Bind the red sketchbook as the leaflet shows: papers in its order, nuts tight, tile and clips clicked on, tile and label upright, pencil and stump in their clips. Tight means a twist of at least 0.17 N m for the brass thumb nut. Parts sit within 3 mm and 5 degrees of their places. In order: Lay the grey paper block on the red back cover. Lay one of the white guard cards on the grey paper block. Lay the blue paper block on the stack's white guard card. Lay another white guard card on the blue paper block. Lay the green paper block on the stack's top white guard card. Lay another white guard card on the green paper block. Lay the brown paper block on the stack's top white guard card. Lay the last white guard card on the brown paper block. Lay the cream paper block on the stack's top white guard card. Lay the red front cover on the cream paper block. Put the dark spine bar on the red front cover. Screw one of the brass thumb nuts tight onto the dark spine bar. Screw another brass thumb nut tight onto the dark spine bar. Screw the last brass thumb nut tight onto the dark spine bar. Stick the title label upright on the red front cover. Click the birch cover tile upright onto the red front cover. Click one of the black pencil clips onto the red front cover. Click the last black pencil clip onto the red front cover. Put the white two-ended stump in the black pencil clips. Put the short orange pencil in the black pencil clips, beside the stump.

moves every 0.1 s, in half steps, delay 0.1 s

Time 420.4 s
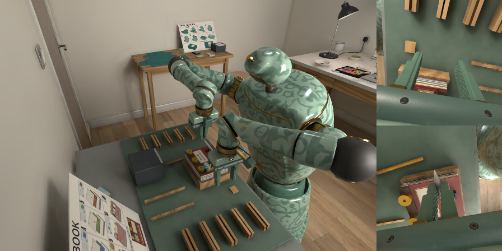C533 R513648447497600509591499542007e485588508 L526645389499600501409500459050e581580342

R537528469
R519516485
hold
hold
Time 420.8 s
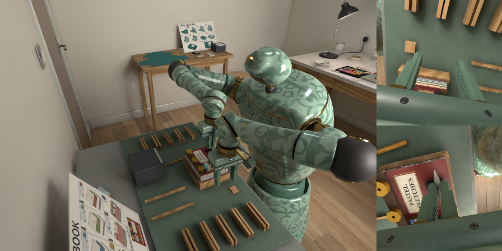C533 R518652443496600509591499542007e485589502 L526645389499600501409500459050e581580342

hold
R503504499
R503508499500502500500
R502510501
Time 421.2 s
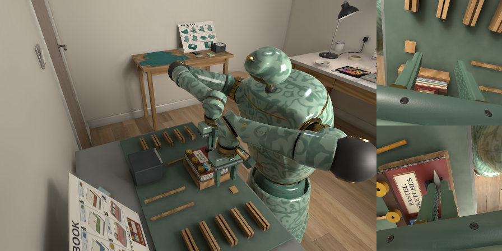C533 R518653443497600509591499542007e485589502 L526645389499600501409500459050e581580342

R502510501
hold
hold
R502500501500500500510
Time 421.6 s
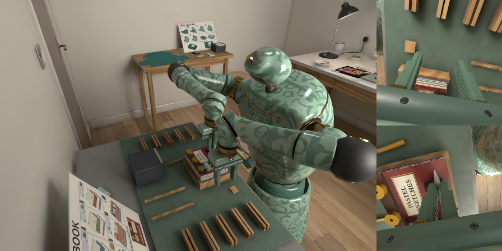C533 R518654443497600509591500541007e485590501 L526645389499600501409500459050e581580342

R502500501500500500508
R500498500
R500488500
R496480503500494500523
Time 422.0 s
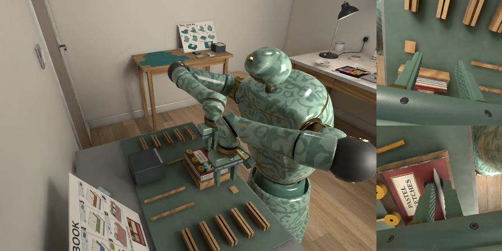C533 R518654443497600509591499541015e485590501 L526645389499600501409500459050e581580342

R473484518498474499500
R445492536498452499500
R421500548496430498500
R411502550496416498500e478576587
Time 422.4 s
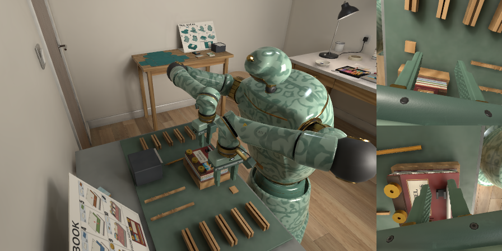C533 R510651448496600507578499563037e483592508 L526645389499600501409500459050e581580342

R414502536496408498500e485578568
R421502517496406498500e492570540
R430510497498408499500e493568514
R440522482498412499500
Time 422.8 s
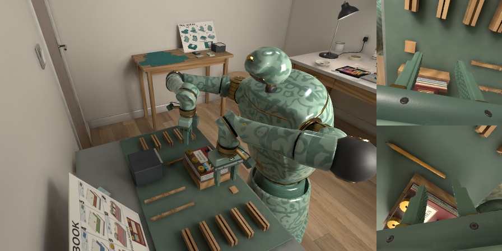C533 R490653454498600501511499599038e479612523 L526645389499600501409500458050e581580342

R452540466498420499500
R463554458499428497500
R474550463499444497500
R483536472498460499500
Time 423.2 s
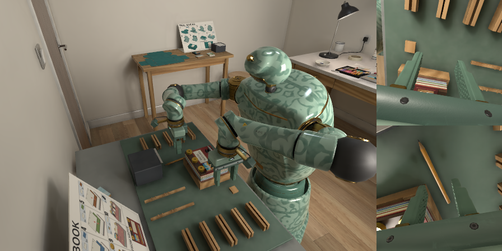C533 R483662447502600500463500593038e479624518 L526645389499600501409500459050e581580342

R492516485499480502500
R498504495499494502500
hold
hold
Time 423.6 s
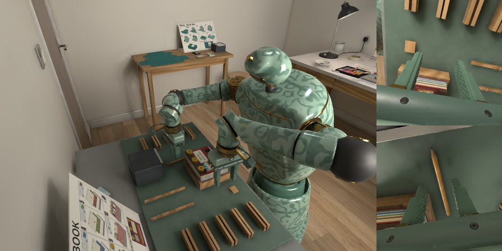C533 R481665444502600500451501587038e479630514 L526645389499600501409500459050e581580342

R503514499499500502482
R503528499e507534499
R500534500e509538500
R500530500
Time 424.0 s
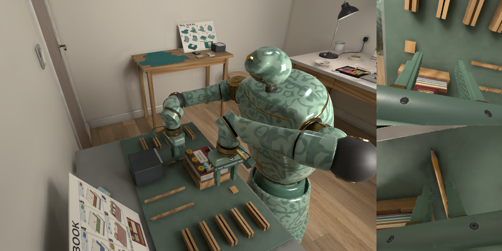C533 R481669444501600500451501587020e480633514 L526645389499600501409500459050e581580342

R502520501
R502510501
R500506500
R500506500
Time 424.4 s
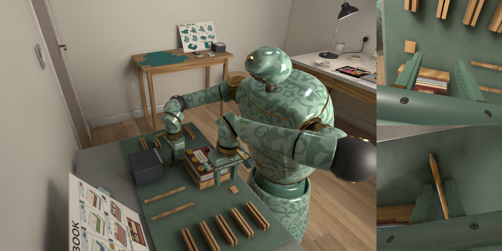C533 R481673444501600500451501587020e481638514 L526645389499600501409500459050e581580342

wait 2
R502500501
R502498501
R502496501
R502496501497500501480
hold
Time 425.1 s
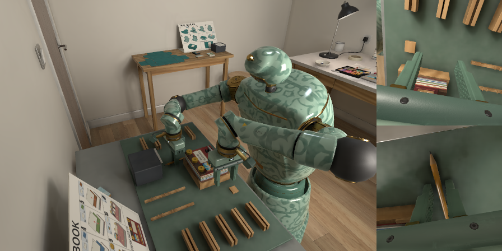C533 R481673444501600500451501587020e481638514 L526645389499600501409500459050e581580342

R502500501500498500500
hold
R501496503502502501500
R505476509504512502500
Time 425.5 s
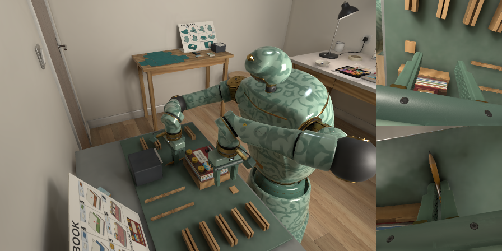C533 R481673444501600499450501587007e481638515 L526645389499600501409500459050e581580342

R511450514506524501500
R518422522508538502500
R524402529513552502500
R532396531517564502500
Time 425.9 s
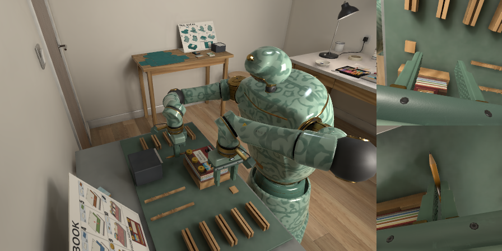C533 R483664447499600503466497594007e479626516 L526645389499600501409500459050e581580342

R541406526521574499500
R557444512522584495500
R571478495523594493500e518424467
R581502475520592490500
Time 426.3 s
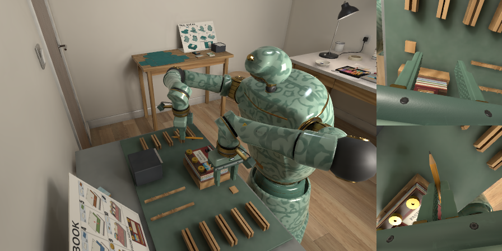C533 R491645452503599516520483597007e481598515 L526645389499600501409500459050e581580342

R583512458518586486500
R583520449514578485500
R578526444511568486500
R561524452508552488500
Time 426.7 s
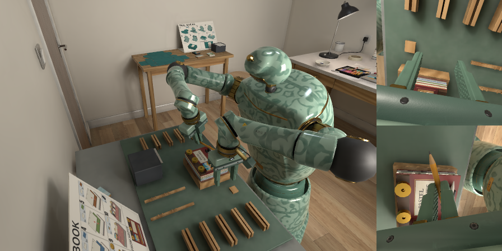C533 R510649443525594522575467557007e484591501 L526645389499600501409500459050e581580342

R542518465503536493500
R522508482500520496500
R509502495
hold
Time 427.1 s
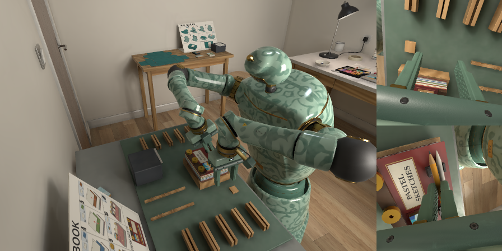C533 R517652437533593518584462538007e484592498 L526645389499600501409500459050e581580342

hold
R501508498500502500500
R501516498502502501500
R502518501
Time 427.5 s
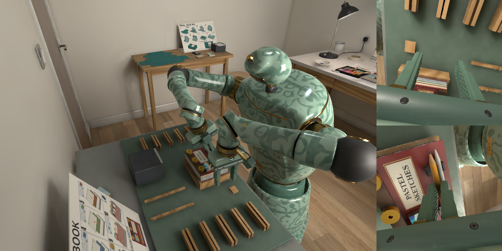C533 R518653436534592517585462537007e484594498 L526645389499600501409500459050e581580342

R502514501
hold
hold
R502500501
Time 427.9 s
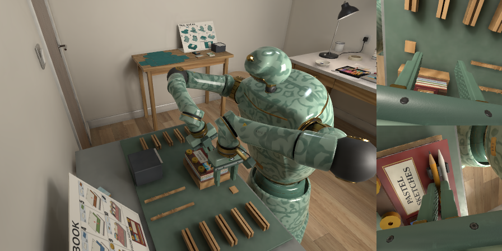C533 R518656436534592518585462537007e484595497 L526645389499600501409500459050e581580342

hold
R502500501500500500510 L501496503500500500540
R502500501500500500508 L502486514502500501540
R502498501 L503472526505500503540
R498490499 L505456540511500505520e504494502
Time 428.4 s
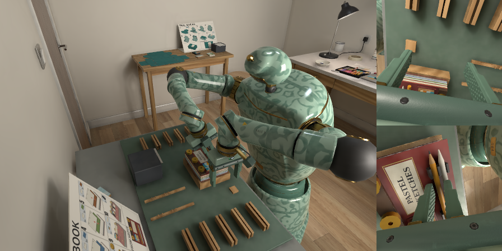C533 R518656436534592518585462537015e484595497 L526643391499600502409500459090e581579343

R493476501497500501540 L504442551514500507500e502498501
R485460517491502509540 L503440553514500507500e498496504
R475448537483502516540 L502446550513500506500e492500503
R470434552477500520540 L503456539511500505500e495500502
